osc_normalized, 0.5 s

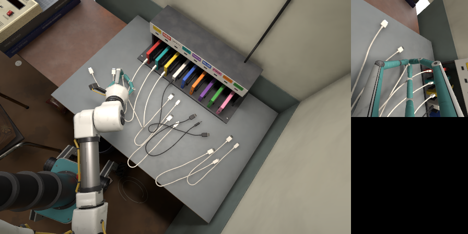R 536 -177 45, 76 30 -58, 58 -71 39, 3, tips 0 -8 198, 5 1 197, -8 6 199. Base. Camera 180 -464 841, 32 3 -95, 33 -94 8

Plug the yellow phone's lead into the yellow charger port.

[0.201, 0.025, 0.076, 0.467, -0.092, -0.287, 1.00, 0.000, 0.000, 0.000, 0.000, 0.000, 0.000, 0.004, -0.007, -0.002, 0.000, 0.000, 0.000]
